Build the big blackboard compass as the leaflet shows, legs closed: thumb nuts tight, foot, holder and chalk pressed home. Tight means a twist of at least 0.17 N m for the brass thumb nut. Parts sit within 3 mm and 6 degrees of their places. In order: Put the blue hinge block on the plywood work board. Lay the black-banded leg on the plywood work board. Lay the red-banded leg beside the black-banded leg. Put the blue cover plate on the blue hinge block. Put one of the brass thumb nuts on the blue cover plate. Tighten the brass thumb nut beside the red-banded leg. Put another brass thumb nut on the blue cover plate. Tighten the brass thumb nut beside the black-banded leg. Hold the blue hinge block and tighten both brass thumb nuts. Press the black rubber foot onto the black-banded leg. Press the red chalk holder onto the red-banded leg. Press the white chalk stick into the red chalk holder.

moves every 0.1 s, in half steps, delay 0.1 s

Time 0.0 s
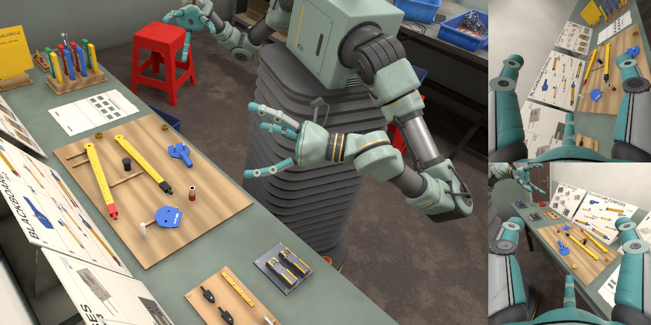C542 R470630536501514401407536504142t500418647i571541647m429541647e517670612 L521626412405514528531532590142t500582647i571459647m429459647e636654403

R502498501 L502498501
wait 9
B503501505
B511504518
B521508536
B531513552
B538516565
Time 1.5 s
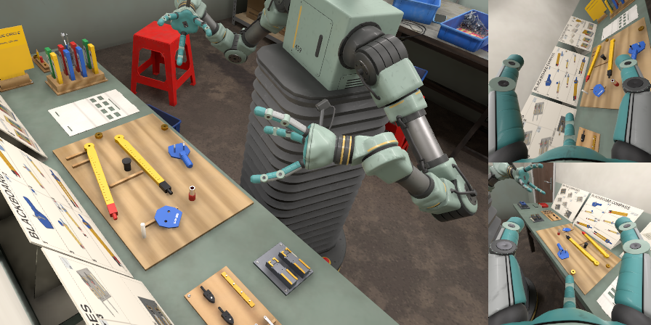C542 R466630526507514401406535498142t500418647i571541647m429541647e510670606 L524625406403514521525533591142t500582647i571459647m429459647e638654403

B542518572
B542519573
B539518568
B533515558
B525510544
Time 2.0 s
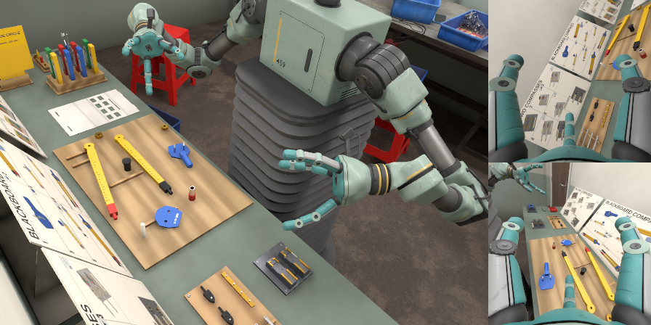C542 R451630477532514406410536475142t500418647i571541647m429541647e473670564 L538626375401514497501532595142t500582647i571459647m429459647e651654404

B515506525
hold
hold
hold
hold
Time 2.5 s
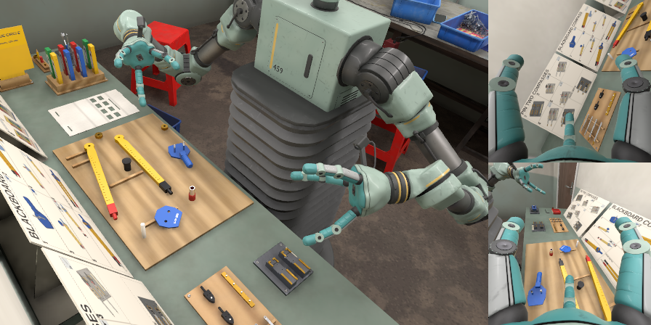C542 R451630470536514408411536471142t500418647i571541647m429541647e468670557 L542625372401514492497532595142t500582647i571459647m429459647e653655404

hold
hold
hold
hold
hold
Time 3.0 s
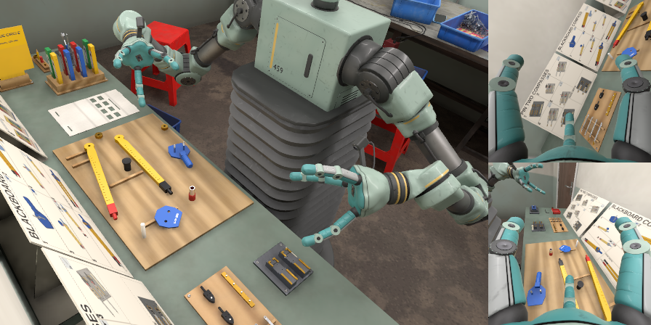C542 R450630469536514408411536471142t500418647i571541647m429541647e468670557 L542626371401514492497532595142t500582647i571459647m429459647e653654404

hold
hold
hold
E495506
E482521
E470536
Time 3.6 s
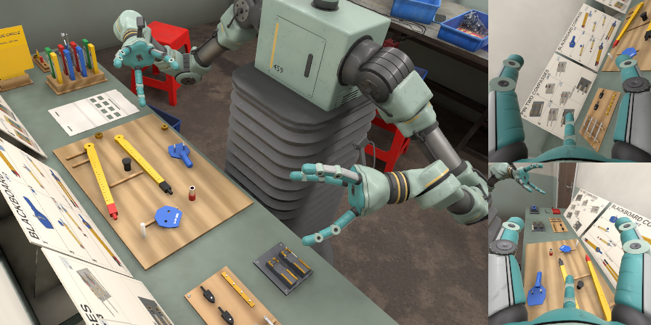C542 R450630469536514408411536471142t500418647i571541647m429541647e468670557 L542626371401514492497532595142t500582647i571459647m429459647e653654404

E469537
hold
hold
hold
hold
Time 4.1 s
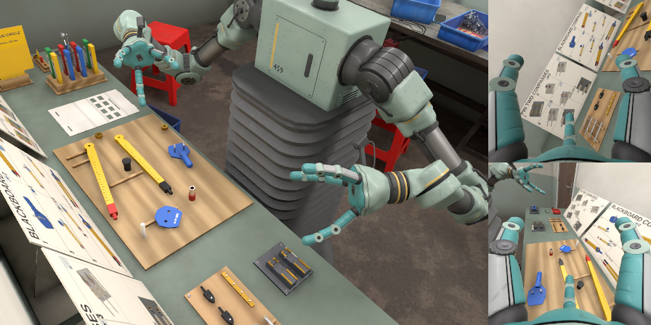C542 R451630469536514408411536471142t500418647i571541647m429541647e468670557 L542626371401514492497532595142t500582647i571459647m429459647e653654404

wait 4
L498498503503500499500
L491498504507502500500
L481498504512502500500
L472498503517504499500
L464500505523504498500
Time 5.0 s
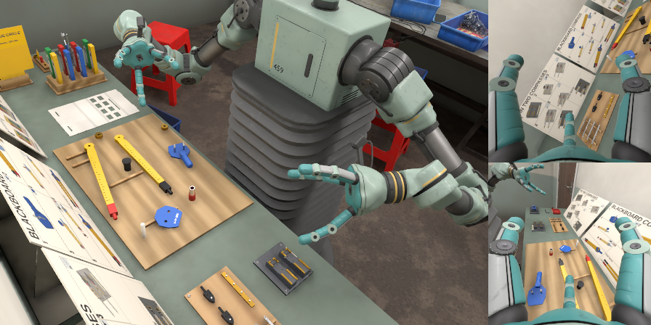C542 R451630469536514408411536471142t500418647i571541647m429541647e468670557 L539626372401514494498527596142t500582647i571459647m429459647e651654401

L458500507528506497500e468494454
L450502508534504495500e461494449
L445502508536504495500e458488443
L442502509539502491500e458478436
L441504507542502489500e457470433
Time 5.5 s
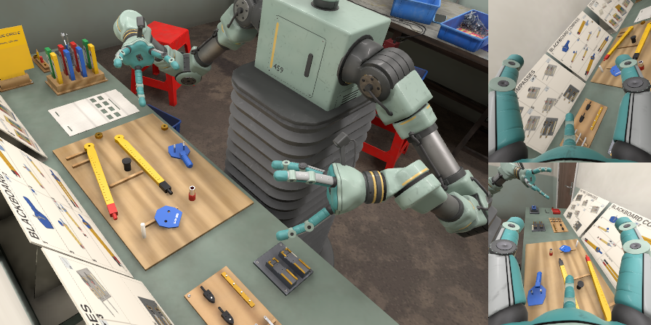C542 R450630469536514408411536471142t500418647i571541647m429541647e468670557 L530627373402518500502506600142t500582647i571459647m429459647e645653393

L441504507545498486500e457462430
L443508504545494481500e458454431
L448510500546490480500e461446435
L455512493546486477500e464440437
L462514485546480477500e470436443
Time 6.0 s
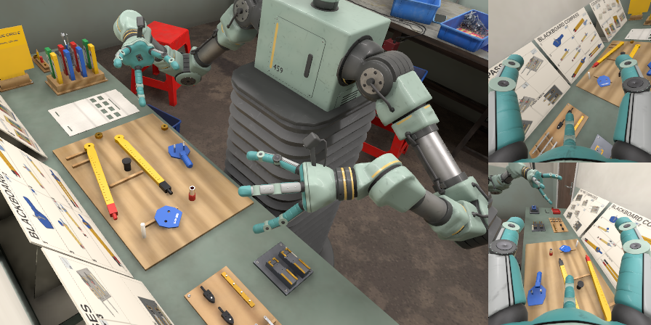C542 R450630469536514408411536471142t500418647i571541647m429541647e468670557 L517629374404529505497474597142t500582647i571459647m429459647e637645379

L471516479543476477500e476432449
L479516470542470479500e483428456
L489516462540466478500e487426461
L498514454538460481500e491428469
L507514448537458483500e496434476
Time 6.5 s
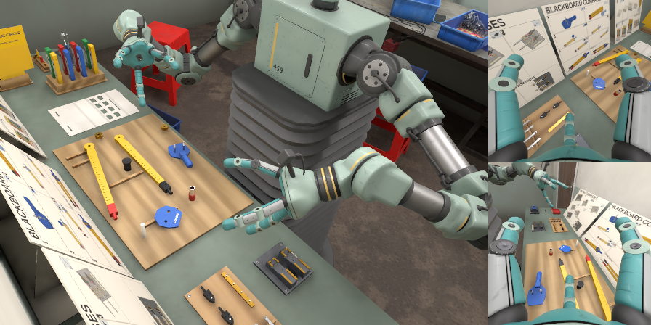C542 R450630469536514408411536471142t500418647i571541647m429541647e468670557 L512633368410544498474449582142t500582647i571459647m429459647e632630369

L515512443535456486500e503436483
L521510440532454490500e507440488
L527508442529454492500e511446493
L530506441525456494500e512450496
L533504445523458498500e514456500
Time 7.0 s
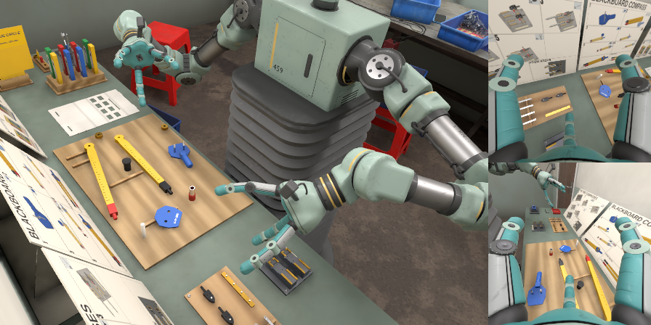C542 R451630469536514408411536471142t500418647i571541647m429541647e468670557 L515636355418554482446436555142t500582647i571459647m429459647e633617365

L532502449519462500500e515466502
L531502458516466501500e512474503
L528500463513472501500e510482504
L523498472511478502500e508484503
L517498480508484503500e508488503
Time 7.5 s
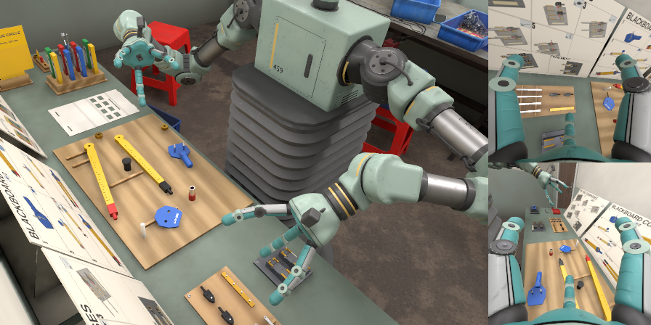C542 R451630469536514408411536471142t500418647i571541647m429541647e468670557 L521638344424557469435430531142t500582647i571459647m429459647e636609366

L512498489503490502500
hold
hold
L501496503
hold
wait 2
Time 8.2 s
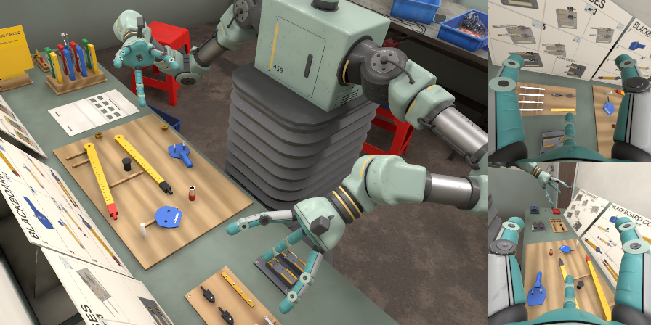C542 R451630469536514408411536471142t500418647i571541647m429541647e468670557 L523638342425557466434429525142t500582647i571459647m429459647e638607366

hold
L502496504
L502494504
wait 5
R501498498503500499500
R498496492505502496500
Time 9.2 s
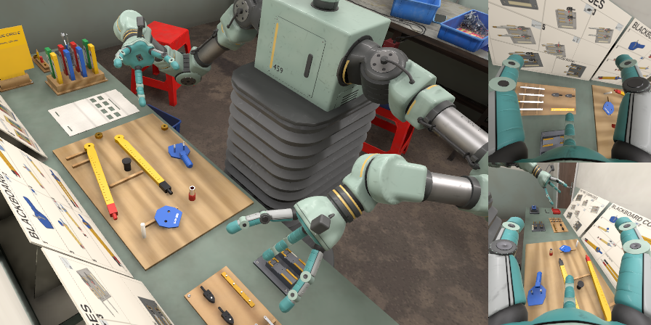C542 R451630469536514408411536471142t500418647i571541647m429541647e468670557 L523637342425557466434429525142t500582647i571459647m429459647e638607366

R495496485511504493500e478482501
R492496479515506491500e471474505
R489496472519508488500e461464509
R488498466523510486500e457458508
R486498463525514483500e452452508
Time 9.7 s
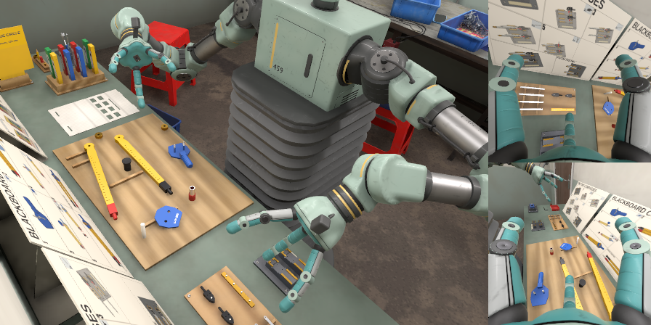C542 R449630464533522408413545479142t500418647i571541647m429541647e462665558 L523637342425557466434429525142t500582647i571459647m429459647e638607366

R483500463528516482500e449442510
R479502463529522480500e446436513
R475504465530526479500e447428516
R470506469531532477500e449422517
R466508476531536477500e453414522
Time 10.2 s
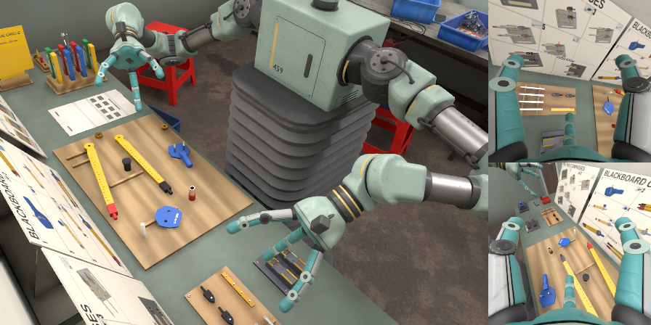C542 R444632456524537410420559503142t500418647i571541647m429541647e451651561 L523637342425557466434429525142t500582647i571459647m429459647e638607366

R461510483529540476500e457410527
R456512491528544475500e462408533
R452514501523546474500e470406536
R448514512519550474500e478406538
R446514522515552476500e488408542
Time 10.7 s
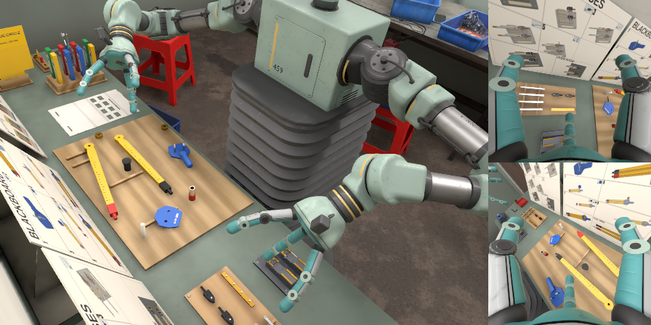C542 R435635454507551414435568535142t500418647i571541647m429541647e445636566 L523637342425557466434429525142t500582647i571459647m429459647e638607366

R444514533511552476500e495410544
R441512541508552477500e503418544
R441510548503552476500e509420546
R445508553501550477500e514428542
R449506558498548477500e520438543
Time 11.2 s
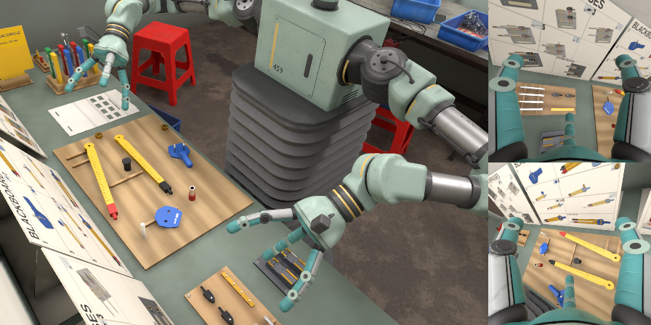C542 R422638461485557419466574559142t500418647i571541647m429541647e444617576 L523637342425557466434429525142t500582647i571459647m429459647e638607366

R455506559495544478500e523444543
R460504560494540480500e525452539
R466504557493536481500e524458534
R472502551494530484500
R477500544494526487500
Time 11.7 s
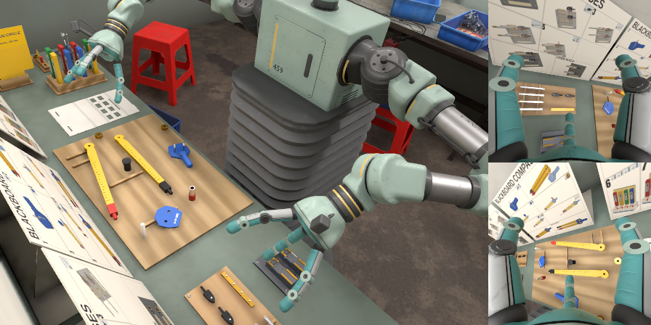C542 R412640474470558424498579561142t500418647i571541647m429541647e450603586 L523637342425557466434429525142t500582647i571459647m429459647e638607366

R482500536495520490500
R488500526495516492500
R495500518
hold
hold
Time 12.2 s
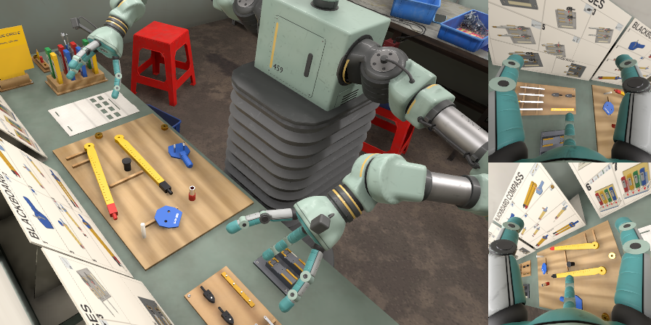C542 R409640479465557426509581559142t500418647i571541647m429541647e453600589 L523637342425557466434429525142t500582647i571459647m429459647e638607366

hold
hold
hold
hold
R503494502
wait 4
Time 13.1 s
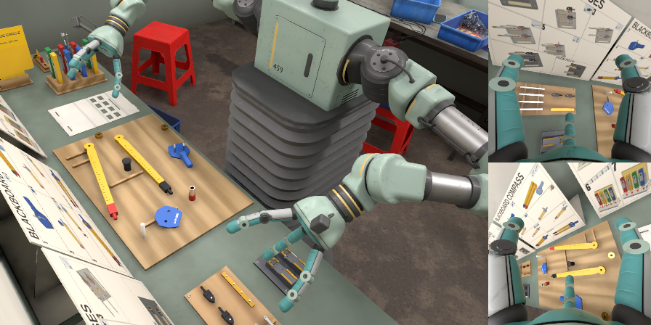C542 R409640479465557426509581559142t500418647i571541647m429541647e453599589 L523637342425557466434429525142t500582647i571459647m429459647e638607366

R515502498503504495500t500508500i493496500m507496500
R533510493508510491500t500512500i490494500m510494500
R566522482516518482500t500511500i490494500m510494500
R589532476523526474500t500508499i491495499m509495499e455542448
R609538470529532469500t500506500i491495500m509495500e439556421
R617540468533534466500t500505500i490495500m509495500e426564389
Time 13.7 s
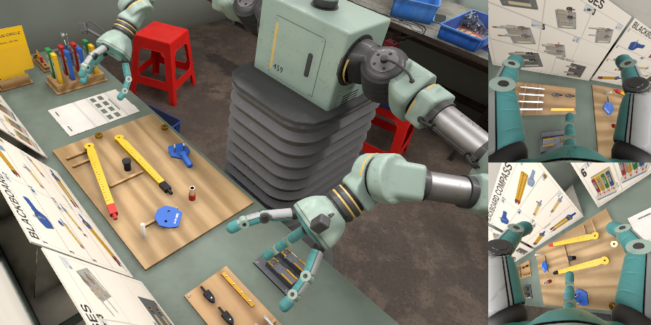C542 R417643477464566434520575563120t500431647i559534647m441534647e450603586 L523637342425557466434429525142t500582647i571459647m429459647e638607366

R623544467534536465500t500506500i490494500m510494500
R605538472530530467500t500507500i490494500m510494500
R570524483521520478500t500508500i490494500m510494500
Rt500508500i490494500m510494500
Rt500508500i490494500m510494500
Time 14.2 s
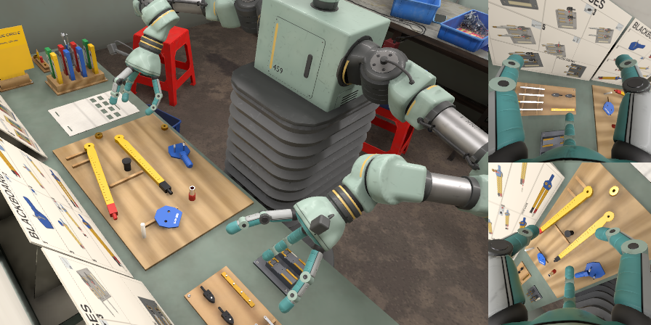C542 R439652471469585457550553569090t500442647i544525647m456525647e436614563 L523637342425557466434429525142t500582647i571459647m429459647e638607366

Rt500508500i496497500m505497500
Rt500508500i495497500m505497500
Rt500511500m504498500
Rt500502500i496498499m504498499
Rt500510498i485491496m515491496
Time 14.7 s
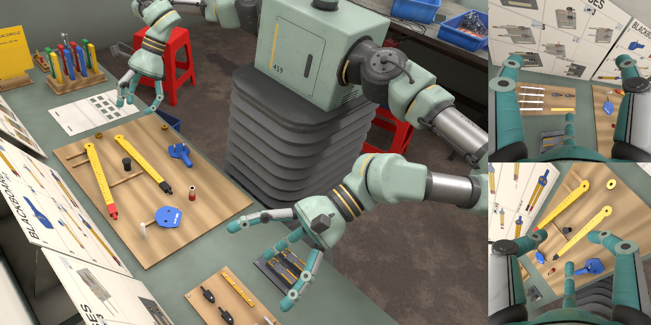C542 R440652471470586459552551569064t500457647i534519647m466519647e435615561 L523637342425557466434429525142t500582647i571459647m429459647e638607366

R499500502t500505500i499500500m501500500
Rt500510498i492495498m508495498
Rt500501501i506504502m493504502
Ri505503501
hold
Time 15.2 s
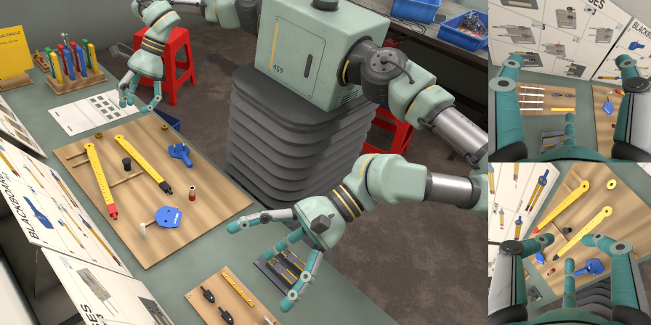C542 R440653471470586459552551569051t500464646i528516646m472516646e436615561 L523637342425557466434429525142t500582647i571459647m429459647e638607366

Rt500499500
hold
B496500500
B487500500
B478500500
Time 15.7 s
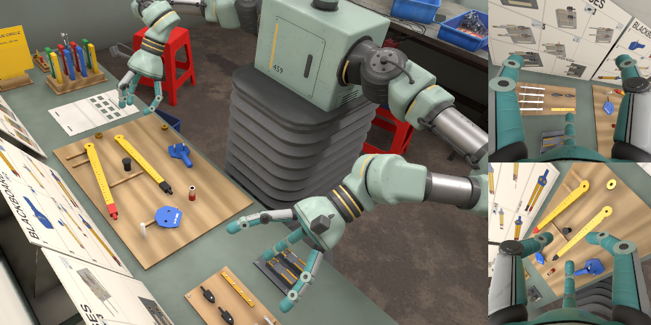C542 R440653471470586459552551569058t500463646i532519646m467519647e436615561 L523638342425557466434429525142t500582647i571459647m429459647e638607366

B478500500
B487500500
R500498500
hold
hold
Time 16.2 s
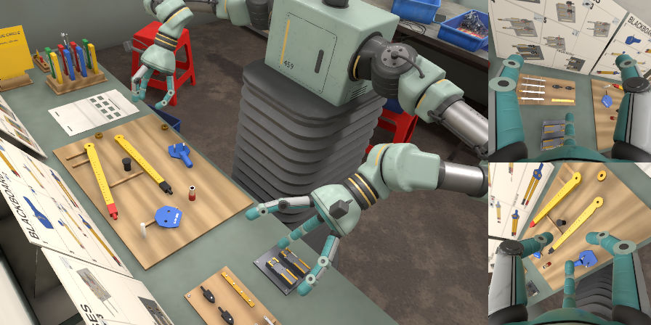C542 R446653477470586459551551569058t500463646i532519646m467519647e441615566 L529637348425557466434429525142t500582647i571459647m429459647e643607371

hold
hold
hold
hold
hold
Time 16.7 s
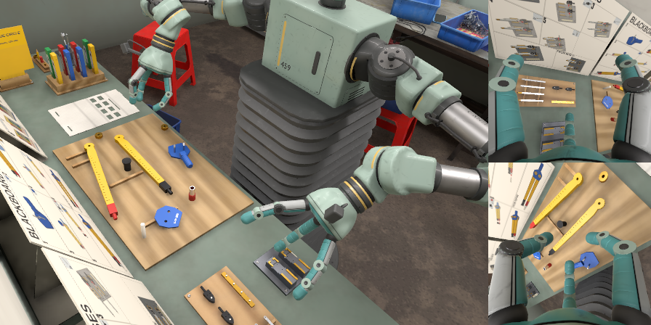C542 R446652477470586459551551569058t500463646i532519646m467519647e441615566 L529637348425557466435429525142t500582647i571459647m429459647e643607371

hold
hold
hold
R505498503 L502496504
R514502497502504497500
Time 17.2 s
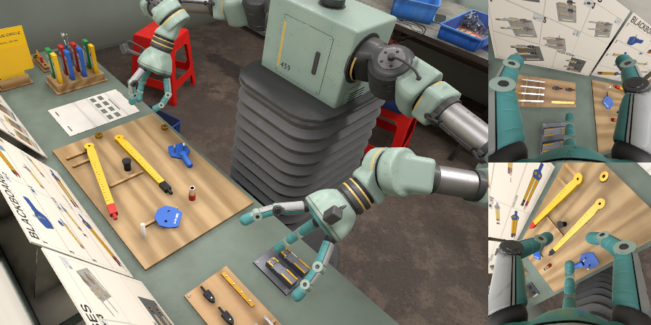C542 R446653476470586459552551569058t500463646i532519646m467519647e441615566 L529637347425557466434429525142t500582647i571459647m429459647e643607371

R528510489508508491500
R553522477516518482500
R574532466525524476500
R593540457529532469500
R603542454533534466500e479518331
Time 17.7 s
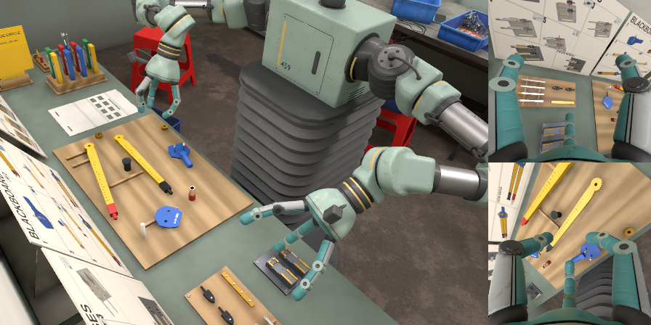C542 R455657472476592470563538567058t500463646i532519646m467519647e437617554 L529637347425557466434429525142t500582647i571459647m429459647e643607371

R606544456534536465500e493516339
R602544458533534466500e503514357
R586546465528528470500e511524389
R568544472522522476500
R541538483512514484500
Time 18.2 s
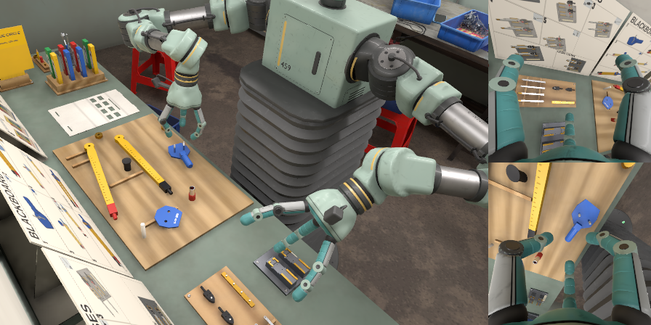C542 R477668463496600497584505554058t500463646i532519646m467519647e436622519 L529637347425557466434429525142t500582647i571459647m429459647e643607371

R520526494
R506514502
R502506504500500500500
R501500503
hold
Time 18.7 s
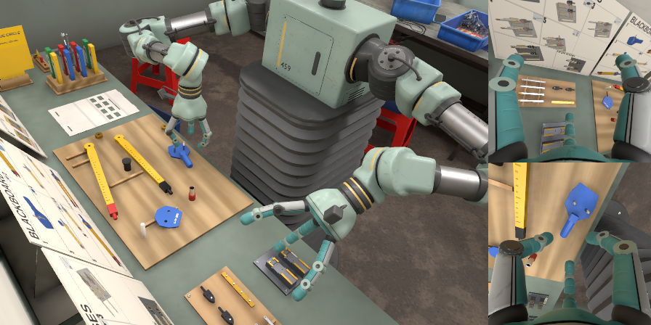C542 R479672462500600500586500551058t500463646i532519646m467519647e437626517 L529637347425557466434429525142t500582647i571459647m429459647e643607371

hold
R501508503t500508500i496498500m505497500
R500518504t500510500
R500534507500498500500t500505500i496498500m505497500
R500544507t500504500i496498500m505497500
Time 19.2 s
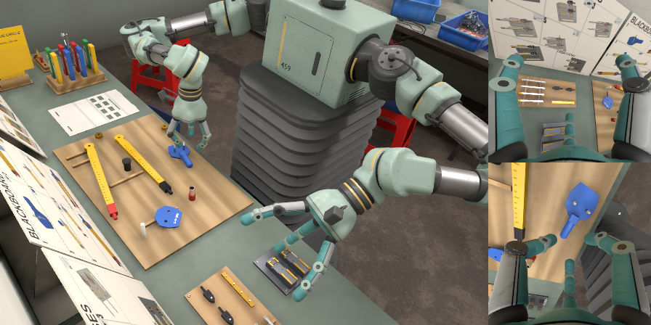C542 R479674462500600500586500551048t500470647i529517646m471516647e438626517 L529637347425557466434429525142t500582647i571459647m429459647e643607371

R498550506i496498500m504498500
R500550504t500502500i496498500
R500546504t500503499i496497499m505497498
R501542503t500500501i498499500m501499500e504512509
R501534503t500499500e501506506
